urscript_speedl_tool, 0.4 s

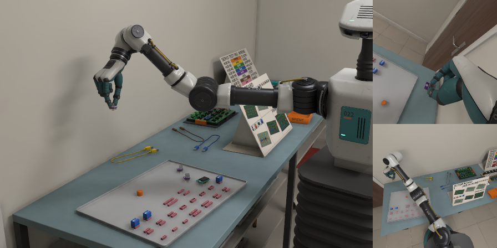R -242 395 1414, 3 100 -9, -59 -6 -80, 1, tips 15 35 124, 16 57 125, 7 45 63, -10 42 56, -22 42 51. Base. Camera 722, 0 31 95, 100 0 0

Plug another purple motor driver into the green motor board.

speedl(in_tool([-0.001, 0.002, 0.000, 0.00, 0.00, 0.00]), a=5)
rq_move(255)
set_thumb([0.000, 0.000, 0.000])
set_index([0.000, 0.000, 0.000])
set_middle([0.000, 0.000, 0.000])
set_ring([0.000, 0.000, 0.000])
set_little([0.000, 0.000, 0.000])
set_base([-0.037, -0.017, -0.033])
